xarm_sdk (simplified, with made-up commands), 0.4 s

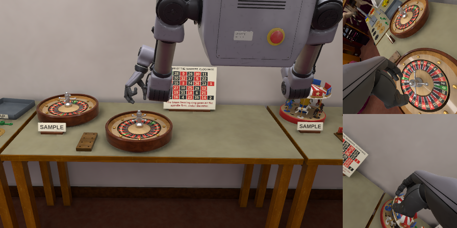R 532 -329 439, 15 -14 -98, 99 -3 16, 10, tips 15 29 124, 22 64 126, 5 44 74, -11 40 66, -27 38 59. L 449 366 205, -20 -31 -93, 3 -95 31, 45, tips 15 -17 124, 23 -77 125, 5 -77 125, -11 -40 67, -27 -38 60. Base. Camera -889 249 764, 90 -3 -43, -2 -100 3
right.set_servo_cartesian([532.2, -329.3, 438.9, 170.9, 7.4, 87.0])
right.set_gripper_position(87)
right.move_thumb(15.2, 29.0, 124.4)
right.move_index(21.9, 64.0, 126.1)
right.move_middle(5.0, 43.7, 73.9)
right.move_ring(-11.3, 40.1, 65.7)
right.move_little(-27.1, 37.8, 59.4)
left.set_servo_cartesian([449.3, 366.3, 205.5, 161.5, 11.5, -2.3])
left.set_gripper_position(402)
left.move_thumb(15.0, -16.7, 124.0)
left.move_index(23.2, -77.1, 125.5)
left.move_middle(5.0, -77.0, 125.3)
left.move_ring(-11.3, -40.0, 66.5)
left.move_little(-27.0, -37.6, 59.9)
base.move(0.0, 0.0, 0.0)

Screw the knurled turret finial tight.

right.set_servo_cartesian([532.3, -329.4, 439.0, 170.9, 7.4, 87.0])
left.set_servo_cartesian([449.9, 366.1, 194.5, 170.8, 8.6, 14.0])
left.set_gripper_position(401)
left.move_thumb(15.1, -16.6, 124.0)
left.move_index(23.1, -77.1, 125.5)
left.move_middle(5.0, -76.2, 125.2)
left.move_ring(-11.4, -40.2, 66.2)
left.move_little(-27.4, -37.7, 59.5)
base.move(0.1, 0.2, 0.0)
